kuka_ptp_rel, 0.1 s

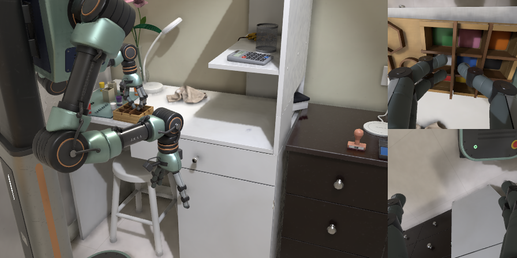R joints -40 9 128 7 -88 -85, 204 -260 762, 0 0 -100, 0 100 0, 126, tips 0 -75 146, 12 74 147, -12 74 147. L joints 5 18 99 24 -100 -62, 450 304 808, 5 -11 -99, -41 91 -12, 14, tips 0 16 145, 12 -15 146, -12 -15 147. Torso joints 749. Base. Camera -393 -1102 1462, 57 70 -43, 77 -64 -2

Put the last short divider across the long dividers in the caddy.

L: PTP_REL {A1 0.00, A2 -0.03, A3 0.08, A4 -0.04, A5 -0.06, A6 0.28}
L: GRIP(13.6)
